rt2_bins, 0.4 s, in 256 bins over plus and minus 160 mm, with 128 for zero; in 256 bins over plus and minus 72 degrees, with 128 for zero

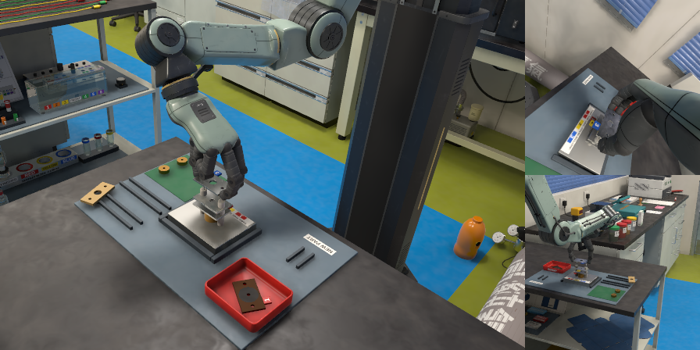R 579 11 121, 0 0 -100, -5 100 0, 63, tips 19 14 149, 31 96 150, 8 96 150, -13 51 68. Base. Camera 1066 585 641, -61 -57 -56, -71 70 8

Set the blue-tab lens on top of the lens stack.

0 128 128 126 128 128 128 148 128 128 128 128 128 128 128 128 128 128 128 128 128 128 128
